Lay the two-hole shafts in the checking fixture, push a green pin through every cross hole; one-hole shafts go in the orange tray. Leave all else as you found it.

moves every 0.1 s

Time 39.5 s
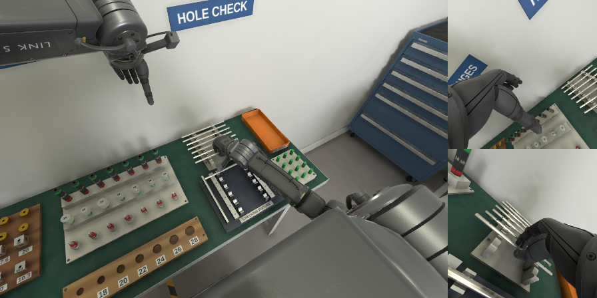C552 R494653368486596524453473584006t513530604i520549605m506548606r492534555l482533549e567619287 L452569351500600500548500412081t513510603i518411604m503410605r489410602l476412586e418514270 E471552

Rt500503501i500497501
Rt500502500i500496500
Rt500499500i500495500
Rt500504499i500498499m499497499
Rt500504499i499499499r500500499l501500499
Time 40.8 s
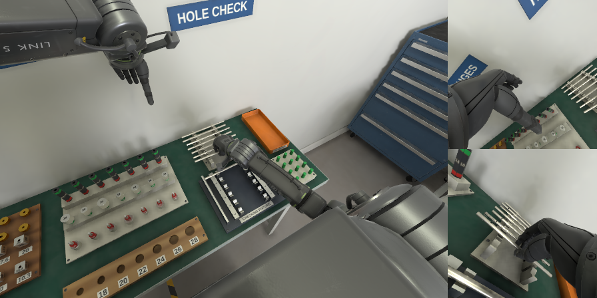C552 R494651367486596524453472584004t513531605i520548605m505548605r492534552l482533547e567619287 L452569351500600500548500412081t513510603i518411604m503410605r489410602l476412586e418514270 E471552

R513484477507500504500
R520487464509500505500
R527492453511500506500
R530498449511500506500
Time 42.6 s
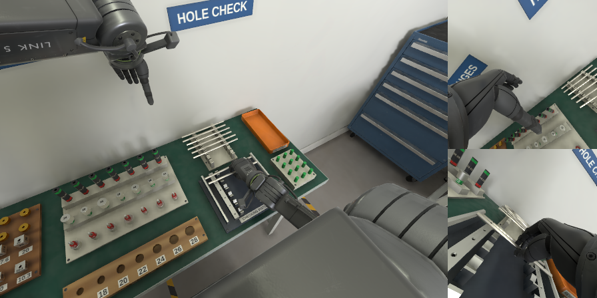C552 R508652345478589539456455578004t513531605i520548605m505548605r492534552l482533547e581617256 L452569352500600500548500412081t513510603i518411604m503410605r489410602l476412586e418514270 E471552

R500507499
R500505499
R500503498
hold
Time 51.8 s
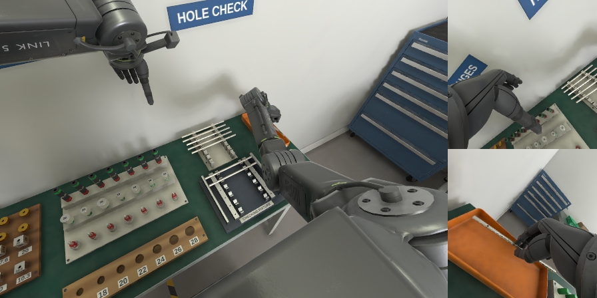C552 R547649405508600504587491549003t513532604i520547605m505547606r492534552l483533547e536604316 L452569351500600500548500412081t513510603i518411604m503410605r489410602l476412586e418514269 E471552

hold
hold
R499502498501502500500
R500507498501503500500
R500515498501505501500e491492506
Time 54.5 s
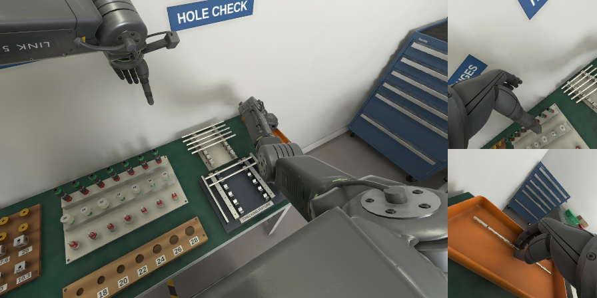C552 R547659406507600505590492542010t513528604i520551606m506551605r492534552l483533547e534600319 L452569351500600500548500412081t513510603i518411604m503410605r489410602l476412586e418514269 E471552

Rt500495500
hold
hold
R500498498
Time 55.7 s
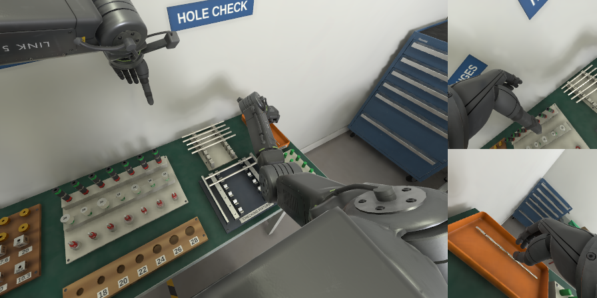C552 R544647404508599514582486556013t513526604i520552606m506552605r492534555l482533550e535609310 L452569351500600500548500412081t513510603i518411604m503410605r489410602l476412586e418514269 E471552

R479491485510477496500
R476495484511477496500
R475498483511478496500
R474499483511478497500e522518470
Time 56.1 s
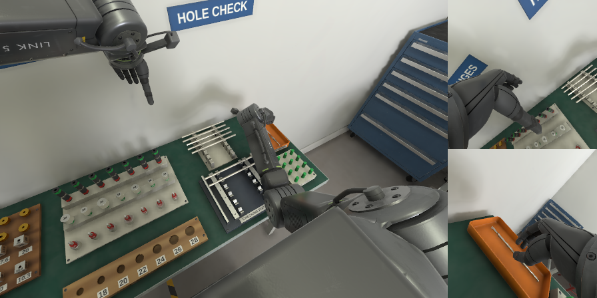C552 R537645400507596527565475572013t513527604i520552606m506552605r492534555l482533550e538617299 L452569351500600500548500412081t513510603i518411604m503410605r489410602l476412586e418514270 E471552

R474500483510478497500e527515473
R474500483510477497500
R475501483510477497500
R475501483510477497500
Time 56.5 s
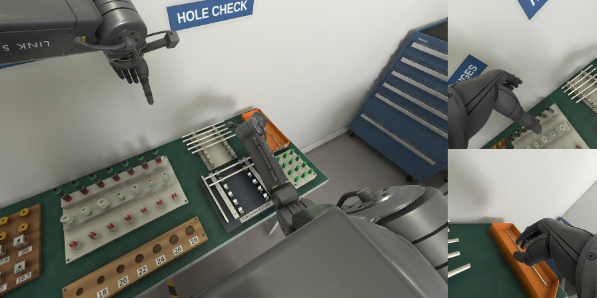C552 R529645396503593537547466581013t513527604i520552606m506552605r492534555l482533550e546622290 L452569351500600500548500412081t513510603i518411604m503410605r489410602l476412586e418514270 E471552

R475501483511477497500
R474500483511477497500e516505478
R475500484511477497500
R475500484510477497500
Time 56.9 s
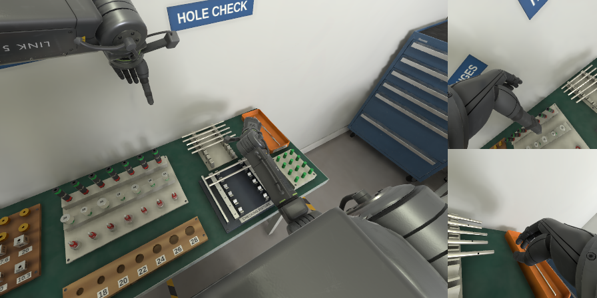C552 R520645391495587549522453586013t513527604i520552606m506552605r492534555l482533550e552624283 L452569351500600500548500412081t513510603i518411604m503410605r489410602l476412586e418514270 E471552

R475500484510477497500
R475501484510477497500
R476501484511478497500
R475501484511478497500
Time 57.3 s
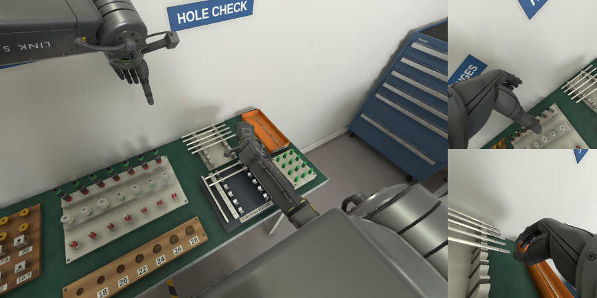C552 R512646386485581556499443582013t513527604i520552606m506552605r492534555l482533550e559624279 L452569351500600500548500412081t513510603i518411604m503410605r489410602l476412586e418514270 E471552

R475500484511478497500
R475500484510477497500
R475500484510477497500
R475501483509478497500
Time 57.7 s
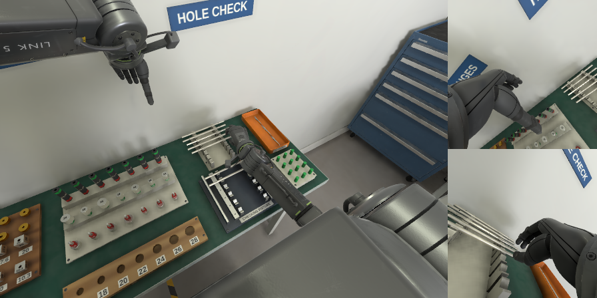C552 R504646382473576560477435572013t513527604i520552606m506552605r492534555l482533550e564623278 L452569351500600500548500412081t513510603i518411604m503410605r489410602l476412586e418514270 E471552

R474503483508481497500
R472506483506486498500
R474507484504491499500
R478507487
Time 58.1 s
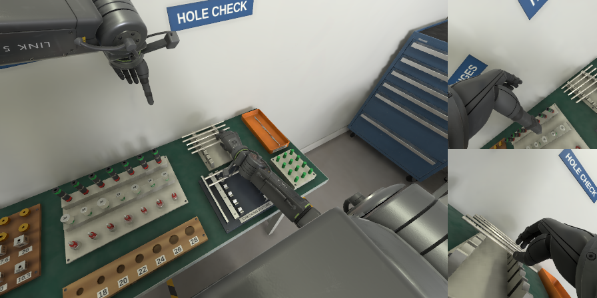C552 R495648377466572560465431563013t513527604i520552606m506552605r492534555l482533550e564623278 L452569351500600500548500412081t513510603i518411604m503410605r489410602l476412586e418514270 E471552

R485504491
R491502494
hold
R499500498
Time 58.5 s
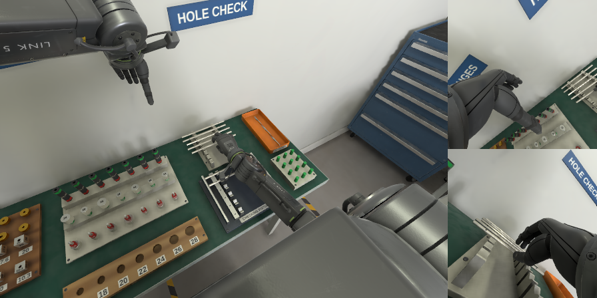C552 R492649375465572560465431563013t513527604i520552606m506552605r492534555l482533550e561624276 L452569351500600500548500412081t513510603i518411604m503410605r489410602l476412586e418514270 E471552

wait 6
R500499500
hold
hold
hold
R499501500
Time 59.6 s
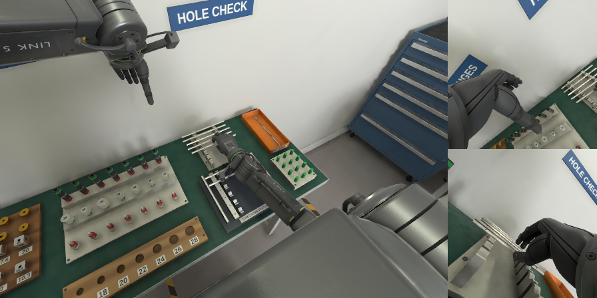C552 R492649376465572560465431563013t513527604i520552606m506552605r492534555l482533550e561624276 L452569351500600500548500412081t513510603i518411604m503410605r489410602l476412586e418514270 E471552

R499502502
R497505504
R496507506
R495508506
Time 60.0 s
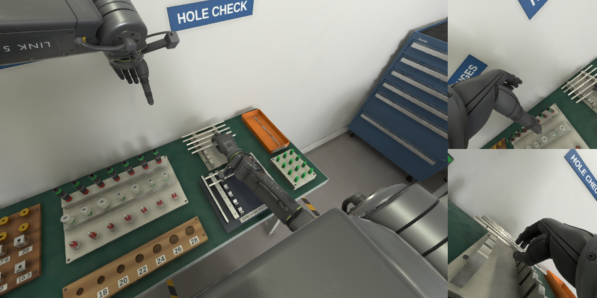C552 R491651377465572560465431563013t513527604i520552606m506552605r492534555l482533550e559624277 L452569351500600500548500412081t513510603i518411604m503410605r489410602l476412586e418514270 E471552

R496507506
R497506504
R498504502
hold
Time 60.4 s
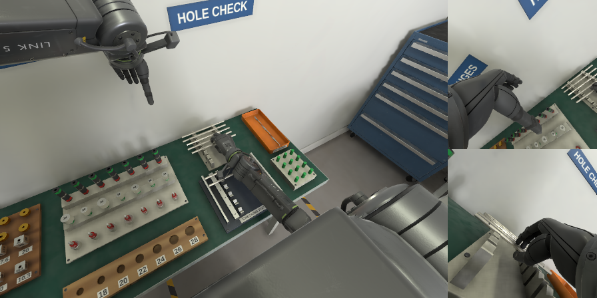C552 R490653379465572560465431563013t513527604i520552606m506552605r492534555l482533550e556624278 L452569351500600500548500412081t513510603i518411604m503410605r489410602l476412586e418514270 E471552

R499500500
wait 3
R500499499t500502500i500496500m500497500
Rt500504500i500494500m500495500
Ri500494500m500495500
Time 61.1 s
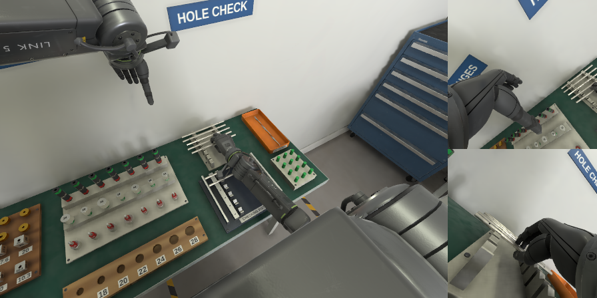C552 R490653379465572560465431563009t513528604i520549606m506550605r492534555l482533550e556624278 L452569351500600500548500412081t513510603i518411604m503410605r489410602l476412586e418514270 E471552

Rt500504501i500493500m500494500
Rt500504500i499499499m500500499
Rt500505500
Rt500504498i499494498m499496498
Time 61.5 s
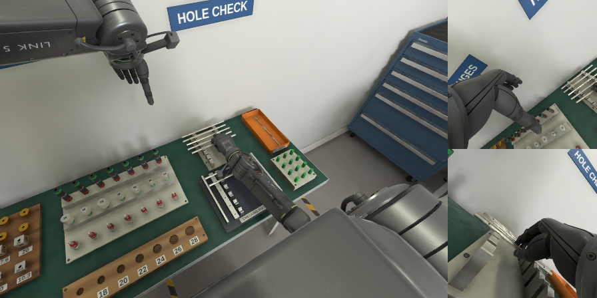C552 R490653379465572560465431563004t513531605i520548606m506549605r492534555l482533550e556624278 L452569351500600500548500412081t513510603i518411604m503410605r489410602l476412586e418514270 E471552

Rt500503499r500500499l500500499
Ri499493499r500500498l500500498
hold
hold
hold
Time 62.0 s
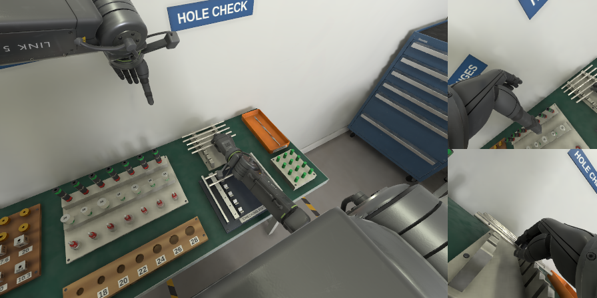C552 R490653379465572560465431563003t512531605i521546607m505547606r492534553l482533548e556624278 L452569351500600500548500412081t513510603i518411604m503410605r489410602l476412586e418514270 E471552

hold
R500499498
R501497498
R501492497499500499500
R503487495498500498500
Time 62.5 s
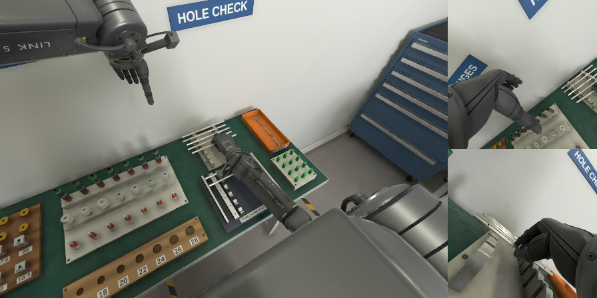C552 R491652379466573560464431563003t512530605i520545606m505546605r492534553l482533548e557624278 L452569351500600500548500412081t513510603i518411604m503410605r489410602l476412586e418514270 E471552

R505483489494500496500
R510482482489500494500i499497499m500499500r500500499e548479524
R515486471484500491500e556472526
R519491462481500489500e555468523
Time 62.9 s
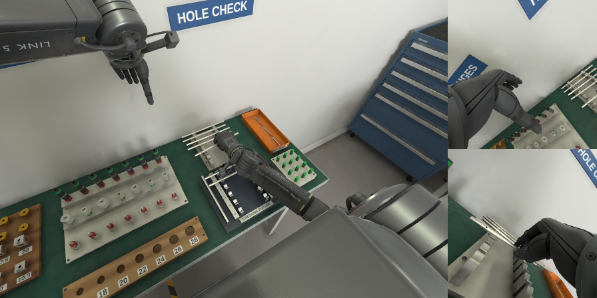C552 R494647373471581551461441571004t512529605i520545606m505546606r492534552l482533548e569619284 L452569351500600500548500412081t513510603i518411604m503410605r489410602l476412586e418514270 E471552

R522496456479500488500e549468517
R523498453479499488500e543469513
R523498452479499488500e537471511
R523499452478499488500
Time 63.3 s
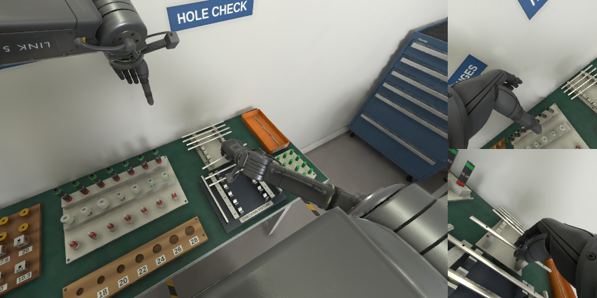C552 R501647359482593531454464581004t512529605i520545606m505547606r492534552l482533548e584610288 L452569351500600500548500412081t513510603i518411604m503410605r489410602l476412586e418514270 E471552

R523499453479499488500
R523500454480500489500
R521503458483500490500
R518507464487500493500
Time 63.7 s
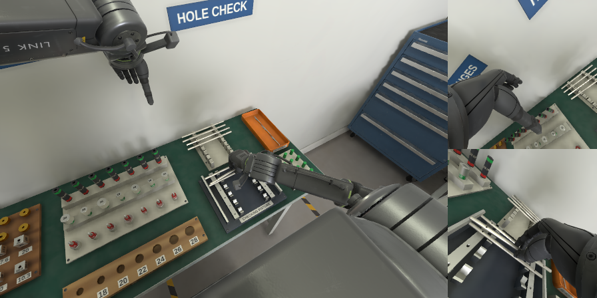C552 R509648344494599511451487586004t512529605i520545606m505547606r492534552l482533548e592602289 L452569351500600500548500412081t513510603i518411604m503410605r489410602l476412586e418514270 E471552

R513509473
R509508482496500498500
R505505490
R502502495499500499500
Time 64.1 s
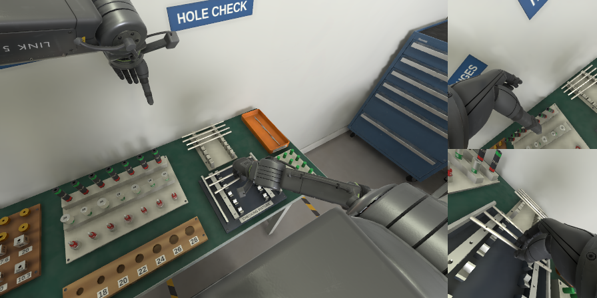C552 R512650338496600506451493587004t512529605i520545606m505547606r492534552l482533548e595600287 L452569351500600500548500412081t513510603i518411604m503410605r489410602l476412586e418514270 E471552

hold
hold
hold
R499500499499501500500
R499501500499503500500
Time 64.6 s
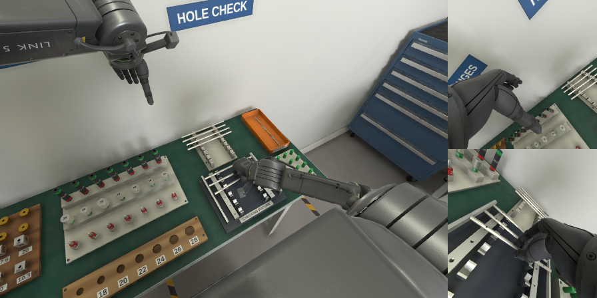C552 R512650338497600505451494587004t512529605i520545606m505547606r492534552l482533548e595600287 L452569351500600500548500412081t513510603i518411604m503410605r489410602l476412586e418514270 E471552

R499503500498505499500
R499505501498507499500
R499506500
R499506500
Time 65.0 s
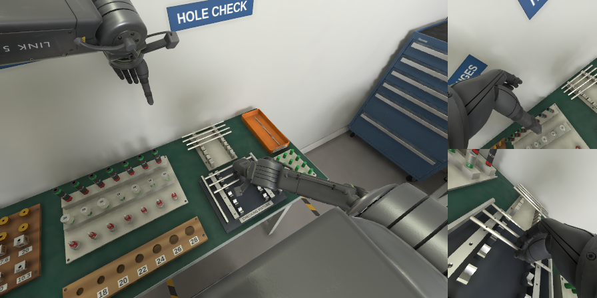C552 R512652339498600503456496590004t512529605i520545606m505547606r492534552l482533548e593603287 L452569351500600500548500412081t513510603i518411604m503410605r489410602l476412586e418514270 E471552

R500505499
R500503499500501500500
hold
hold
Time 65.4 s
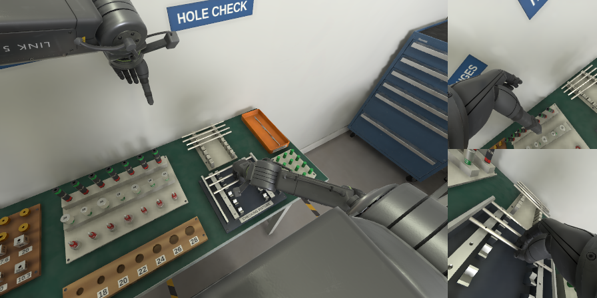C552 R512654339498600503458496591004t512529605i520545606m505547606r492534552l482533548e593604286 L452569351500600500548500412081t513510603i518411604m503410605r489410602l476412586e418514270 E471552

hold
Rt501504498i500498499
Rt500501500i500499500m500499500
Rt500499500i500501500m500501500
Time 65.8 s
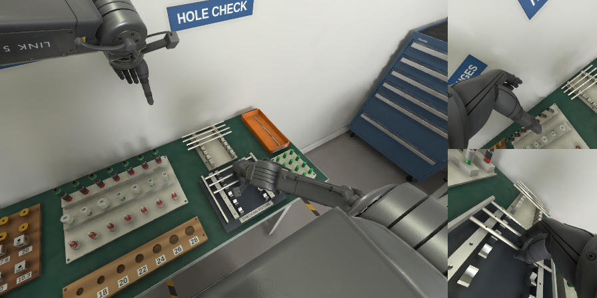C552 R512654339498600503458496591005t512529605i520545606m505547606r492534552l482533548e593604286 L452569351500600500548500412081t513510603i518411604m503410605r489410602l476412586e418514270 E471552

Rt500498500i499501500m500502500
Rt500498500i499502500m500502500
Rt500498500i500507501m500503500
Rt500496500i501510500m500505500r500500501
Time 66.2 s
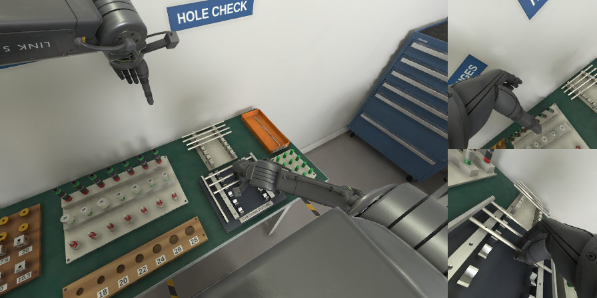C552 R512654339498600503458496591009t512526605i519546607m505549606r492534552l482533548e593604286 L452569351500600500548500412081t513510603i518411604m503410605r489410602l476412586e418514270 E471552

Rt501498499i501510498m500504499r500500502l500500501
Rt501500499i500505498
Ri500501499r500500502l500500501
Rt500501500l500500501
Rt500501500m500499500
R500497499
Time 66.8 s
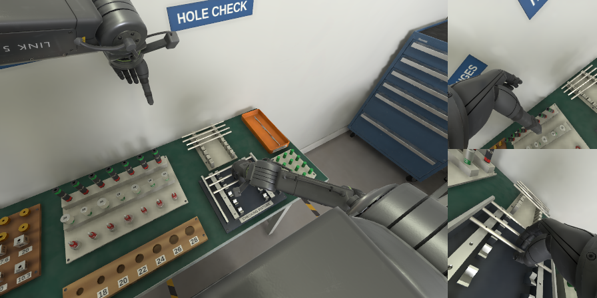C552 R512654339498600503458496591014t512526604i520552605m505553605r492534555l482533549e593604286 L452569351500600500548500412081t513510603i518411604m503410605r489410602l476412586e418514270 E471552

R499492499
R498485502501499500500
R493480510503499501500
R487478521504498502500
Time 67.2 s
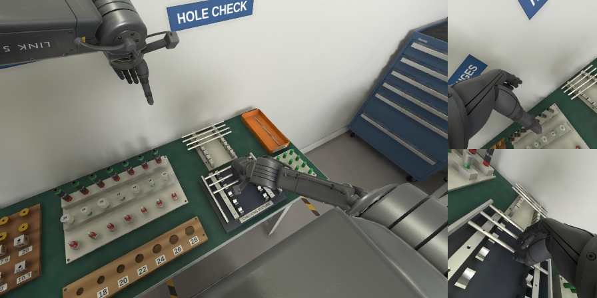C552 R511650340497600504457495590013t512526604i520552605m505552605r492534555l482533549e593603287 L452569351500600500548500412081t513510603i518411604m503410605r489410602l476412586e418514270 E471552

R478483536506497503500e481505523
R471489548507497503500
R466493556507497504500
R464495559508497504500
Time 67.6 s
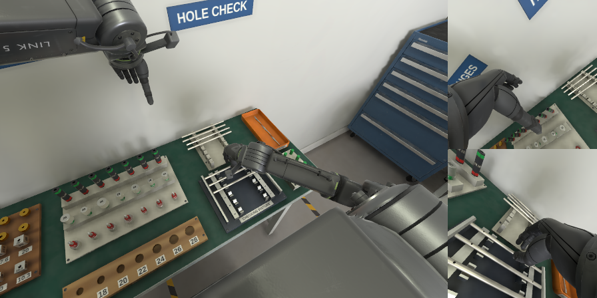C552 R503646353494599510455488589013t512526604i520552605m505552605r492534555l482533549e585605295 L452569351500600500548500412081t513510603i518411604m503410605r489410602l476412586e418514270 E471552

R463496560508496504500
R464498558508497504500
R467500553506497503500
R471502546505498502500
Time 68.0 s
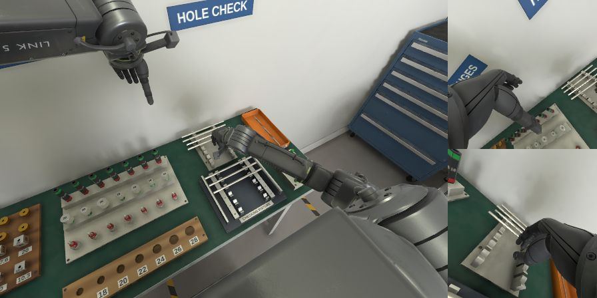C552 R492646373490598517452480586013t512526604i520552605m505552605r492534555l482533549e571608304 L452569351500600500548500412081t513510603i518411604m503410605r489410602l476412586e418514270 E471552

R478503534
R485503522
R492502511
hold
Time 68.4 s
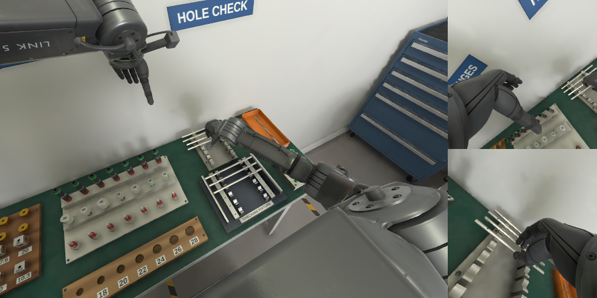C552 R487647382489598519452478585013t512526604i520552605m505552605r492534555l482533549e563608308 L452569351500600500548500412081t513510603i518411604m503410605r489410602l476412586e418514269 E471552

hold
hold
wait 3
R499501500
R499503500
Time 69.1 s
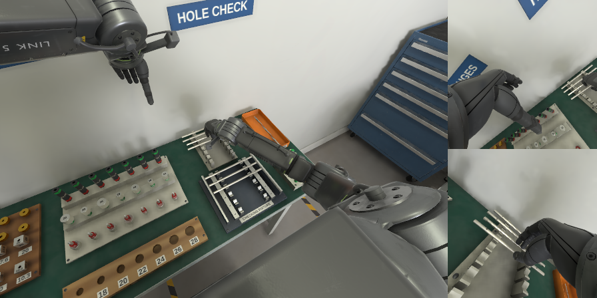C552 R486647382489597519452478585013t512526604i520552605m505552605r492534555l482533549e563608308 L452569351500600500548500412081t513510603i518411604m503410605r489410602l476412586e418514270 E471552

R499507501
R499510501
R499511501
R499510501
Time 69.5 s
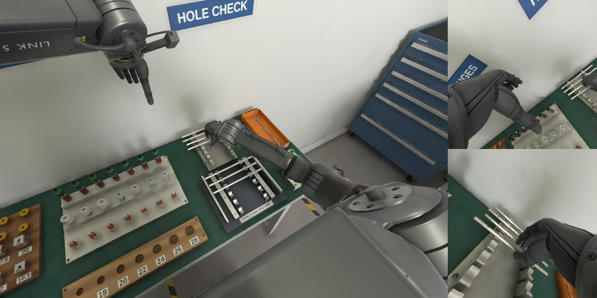C552 R486650383489597519452478585013t512526604i520552605m505552605r492534555l482533549e561609308 L452569351500600500548500412081t513510603i518411604m503410605r489410602l476412586e418514270 E471552

R499508501
R499505500
hold
R499500499
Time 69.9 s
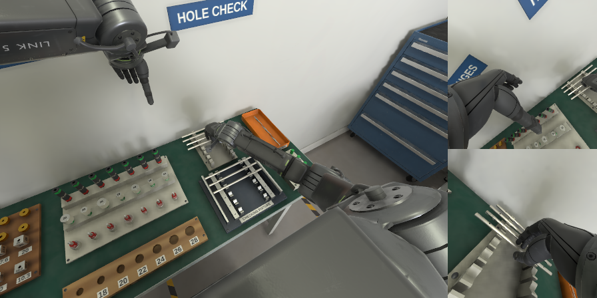C552 R486652384489597519452478585013t512526604i520552605m505552605r492534555l482533549e560609308 L452569351500600500548500412081t513510603i518411604m503410605r489410602l476412586e418514269 E471552

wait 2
Rt500502500i500497500m500497500
Rt500505500i500495500m500495500
Ri500495500m500495500
Rt500504500i500495500m500495500
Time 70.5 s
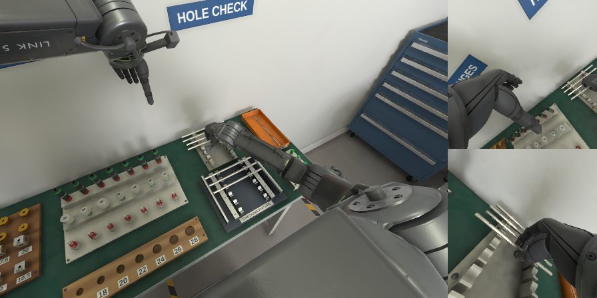C552 R486652384489597520452477585006t512530604i520548606m505548605r492534555l482533549e560609308 L452569351500600500548500412081t513510603i518411604m503410605r489410602l476412586e418514269 E471552

Rt500504500i500496500m500500499
Rt500502499i500498499m500498499
Rt500503499r499500499
Rr499500498l501500499
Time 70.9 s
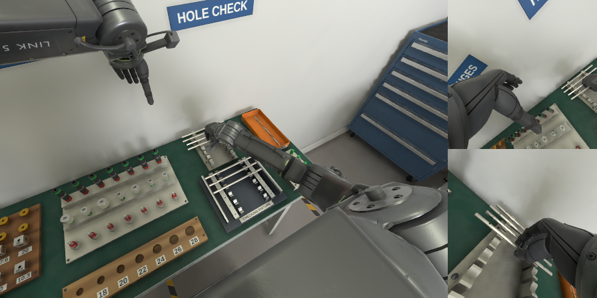C552 R486652384489597519452477585004t512531604i520547606m505548605r492534555l482533549e560609308 L452569351500600500548500412081t513510603i518411604m503410605r489410602l476412586e418514269 E471552

hold
Rl500500498
hold
R500498499
R500496498
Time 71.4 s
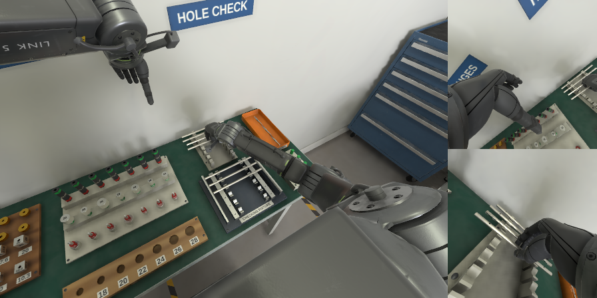C552 R486652384489597519452478585004t512531604i520548605m505548605r491534553l482533548e560609308 L452569351500600500548500412081t513510603i518411604m503410605r489410602l476412586e418514269 E471552

R501491496
R503486492
R509484482499500500500
R516485471e528496491
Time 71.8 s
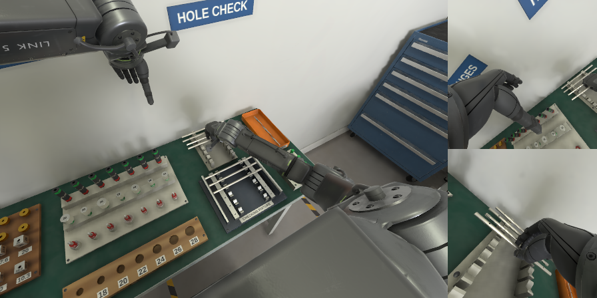C552 R487649382489597519452478585004t512531604i520547605m505548605r491534553l482533547e563609307 L452569351500600500548500412081t513510603i518411604m503410605r489410602l476412586e418514269 E471552

R524488458
R530493448499500499500
R533496441498500499500
R534498439
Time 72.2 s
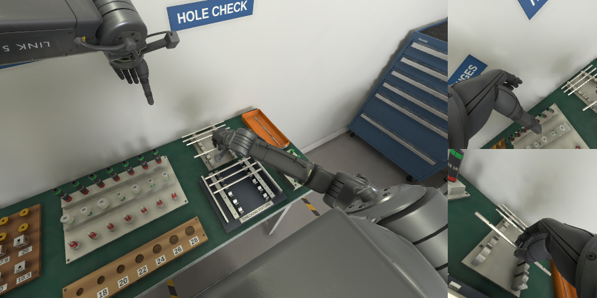C552 R495647368489598518452479585004t512531605i520547605m505547605r491534553l482533547e576608300 L452569351500600500548500412081t513510603i518411604m503410605r489410602l476412586e418514270 E471552

R534499438498500499500
R535500438
R535500438498500499500
R534501440t501503499r500501499e541478468
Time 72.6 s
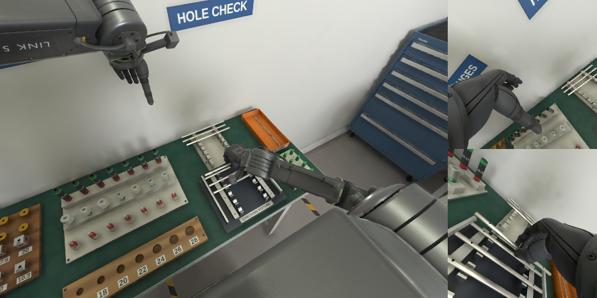C552 R506647349490598517452480585004t512531605i520547605m505547605r491534553l482533547e590604289 L452569351500600500548500412081t513510603i518411604m503410605r489410602l476412586e418514270 E471552

R530504446498500499500
R525507455
R517509467
R511509479
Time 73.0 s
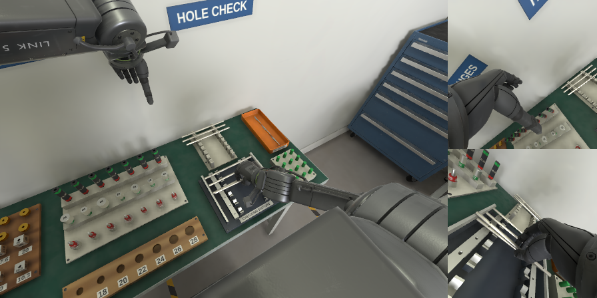C552 R515648334490598515452482586004t513530604i520547605m505547605r491535552l482533547e600598280 L452569352500600500548500412081t513510603i518411604m503410605r489410602l476412586e418514270 E471552

R505506489500500499500
R502503495
hold
hold
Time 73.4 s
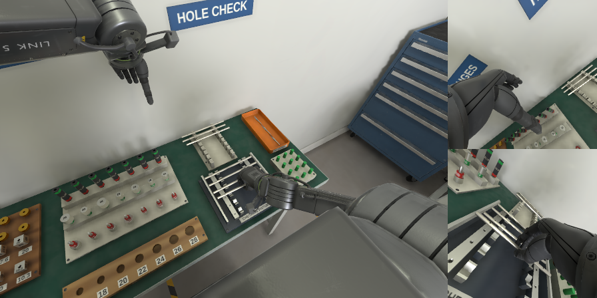C552 R516650331491598515452482586004t513530604i520547605m505547605r491535552l482533547e601598278 L452569352500600500548500412081t513510603i518411604m503410605r489410602l476412586e418514270 E471552

hold
R500500498
R500502499501499500500
R500505499502499500500
R500507499
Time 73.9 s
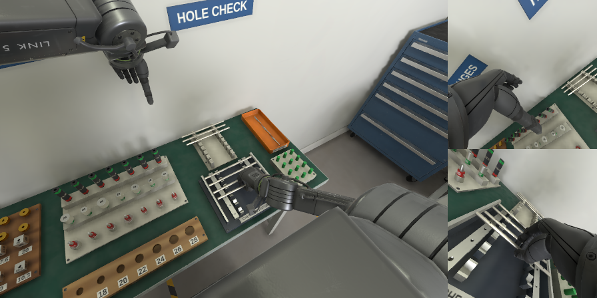C552 R516651331491598516451482585004t513530604i520547605m505547605r491535552l482533547e601598277 L452569352500600500548500412081t513510603i518411604m503410605r489410602l476412586e418514270 E471552

R500507499502500500500
R500506498
R500505499
hold
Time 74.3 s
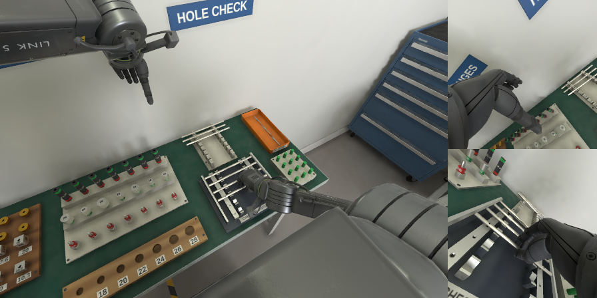C552 R516653331491598517451480585004t513531604i520547605m505547605r491535552l482533547e601599276 L452569352500600500548500412081t513510603i518411604m503410605r489410602l476412586e418514270 E471552

hold
hold
hold
Rt500502500i500499500m500499500
Rt499500500i500499500m500499500
